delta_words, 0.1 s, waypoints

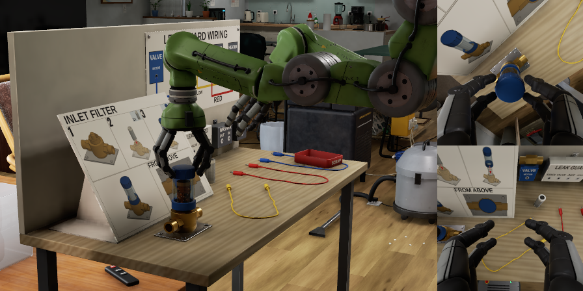R 56 310 1678, -51 83 25, 43 -1 90, 51, tips 18 -34 146, 18 34 147, -18 34 147, -18 -33 147. L -75 367 1446, 0 100 0, 94 0 34, 47, tips 18 31 146, 18 -32 146, -18 -31 146, -18 32 146. Base. Camera 511, 0 21 98, 100 0 0

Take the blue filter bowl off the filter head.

R near 1 close 1t500501500i500500500m500500500r500500500 L right 0 tipaway 0 close 17t500490500i500510500m500510500r500490500 B500500500
